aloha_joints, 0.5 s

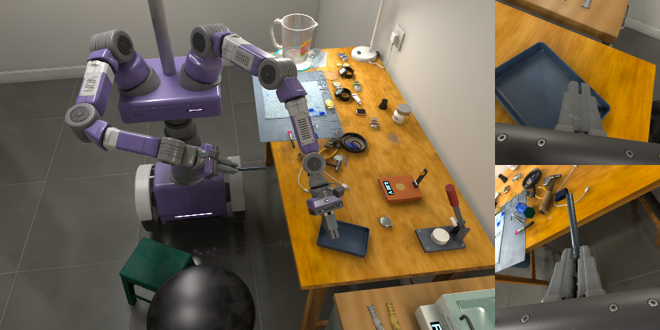R joints 20 95 71 85 114 -47 -22, 457 206 128, -14 79 -60, 94 -9 -34, 10. L joints 35 68 7 55 40 1 108, 685 490 43, 74 18 -65, 24 -97 0, 2. Torso joints 209. Camera 1274 181 1057, -66 6 -75, 11 99 -2
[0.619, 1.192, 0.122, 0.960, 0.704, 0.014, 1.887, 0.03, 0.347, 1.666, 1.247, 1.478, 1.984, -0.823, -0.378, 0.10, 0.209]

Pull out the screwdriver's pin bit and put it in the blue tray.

[0.641, 1.246, 0.152, 0.912, 0.691, 0.011, 1.865, 0.16, 0.347, 1.666, 1.247, 1.479, 1.984, -0.822, -0.378, 0.00, 0.209]
